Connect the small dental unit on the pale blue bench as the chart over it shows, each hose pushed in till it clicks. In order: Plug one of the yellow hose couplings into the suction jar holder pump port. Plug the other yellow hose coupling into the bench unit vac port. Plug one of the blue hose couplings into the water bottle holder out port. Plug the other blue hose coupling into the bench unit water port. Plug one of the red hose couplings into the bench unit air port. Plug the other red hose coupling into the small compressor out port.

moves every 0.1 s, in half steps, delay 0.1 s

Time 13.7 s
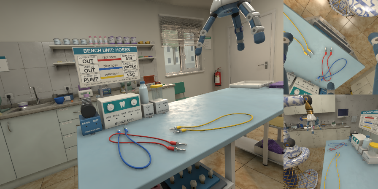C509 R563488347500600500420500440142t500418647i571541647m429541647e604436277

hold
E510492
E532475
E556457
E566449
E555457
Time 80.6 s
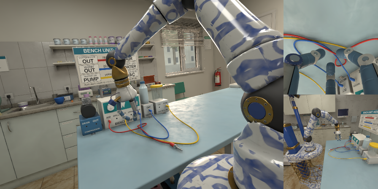C509 R484546390511597519452488587024t500480647i518510647m483510647e543449347

R557500466494566504500
R559500467494566504500
R559500467494566504500e524482470
R557500466494564504500e525484468
R559500467494564504500
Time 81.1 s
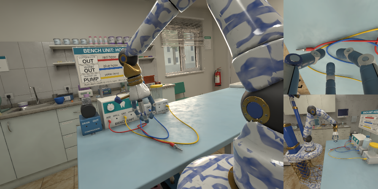C509 R499546382516598507505492600024t500480647i518510647m483510647e548443338

R559500467496566504500
R556500468496566504500
R553504471494564504500
R547512474494562504500
R546532476496556503500
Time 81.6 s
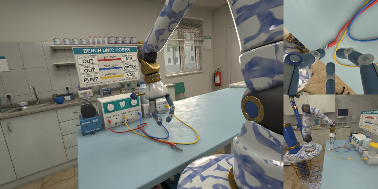C509 R515547372511599493566498575024t500480647i518510647m483510647e553439327

R543552477497546501500
R530556484498534499500
R516548490500522500500
R507528495500510500500
hold
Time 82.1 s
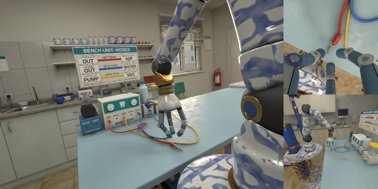C509 R523558367507599488587500549024t500480647i518510647m483510647e554439328

hold
hold
R500516504
R503534508501498498500
R503542508
R502540505502498501500
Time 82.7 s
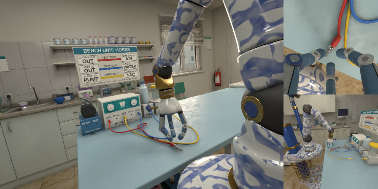C509 R524563368507599488587500549024t500480647i518510647m483510647e554441333

R500536504502498501500
R498528504
R496516507e503510521
R495506509
R494504512
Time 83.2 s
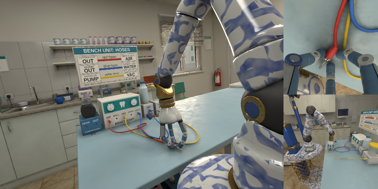C509 R523571370507599489587499550023t500480647i515510646m483510647e553444341

R492504516
R493504514i506500502
R495504511t500503500i503499502m503499500
R495504506t500505500i500498502m505497500
R496504504t500505500
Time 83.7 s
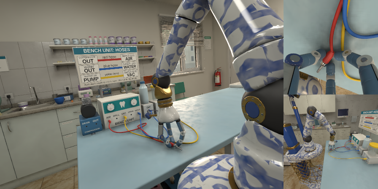C509 R522571372507599488587500550020t500481647i512509645m483510647e553445343

Rt500499500i500497501m501499499
Rt500509496i494492496m511493494
Rt500524486i476482480m529483478
R500504500t500536475i464476462m540476460
Rt500538471i464475458m536476459
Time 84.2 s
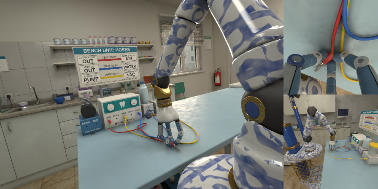C509 R521572373507599488587500550007t500484646i507508644m494507644e553446344

hold
Ri466476460
R502504501
hold
R502506501
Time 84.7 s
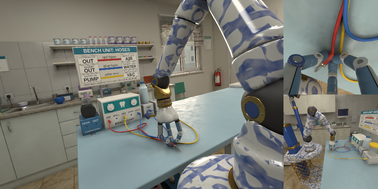C509 R521572373507599489587500550005t500486645i505508643m495508643e553446344

hold
R502508501
hold
R502506501
R502494501
R503478499
R501460498t500534476i467476463m533476463
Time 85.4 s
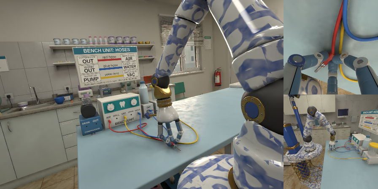C509 R521571373507599488587500550005t500487645i505508643m495508643e553446344

R499450497t500529481i472478471m528479471
R499456497t500528482i473479473m527479473
R500466500t500531479i470477468m530477468
R500482500m530478468
Rt500527484i475480476m526480476
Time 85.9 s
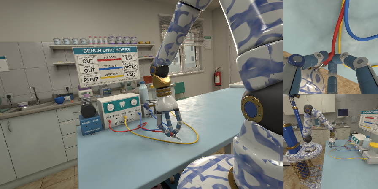C509 R521560373507599489587499550005t500486645i505508643m495508643e554441335

hold
Rt500527483
Rm526480475
R499498502500498500500
R488486505500488500500
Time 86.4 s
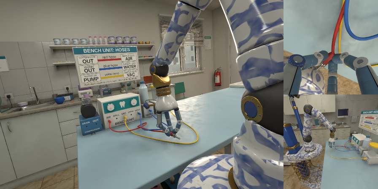C509 R521560373507599489587499550006t500486646i505508644m495508644e554441334

R473474509500476500500
R452462516500460500500
R436458519500446500500
R436470519500442500500t500529481i473479473m527479472
R446486518500440500500t500532477i469477467m530478466e489514535
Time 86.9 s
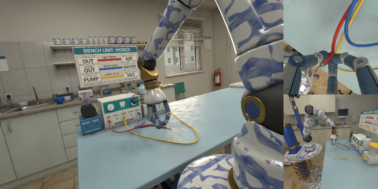C509 R512553376510599491569499572006t500486646i505508644m495508644e552442335

R451496518498440499500t500535474i467476462m533476461
R448498519500442500500t500536472i466475459m534475458
R443500516500440500500
R444502517499440502500
R446502518499442502500t500532476i468476464m532477464
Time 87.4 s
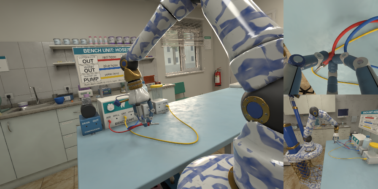C509 R496551381514599498514500599005t500487645i505508643m495508644e547446345

R444502517500442500500t500535473i466475459m534475458
R444502517500440500500t500533475i467476462m533476462
R444502519499440502500t500529481i472478471m528478470e481528533
R444500519501440503500t500526484i475480476m525480475e481530533
R444502519502440501500
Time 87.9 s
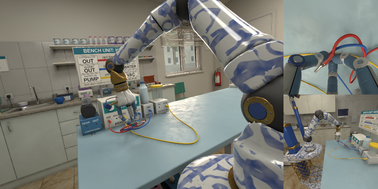C509 R482552386513599504465501594005t500487645i505509644m495508644e541453354

R444502517500442500500
R444502517500442500500t500530480i471478470m529478470
R444502517499440502500t500533476i468476465m532477464
R444502517499440502500t500536472i466475459m534475458
R444502517500440500500
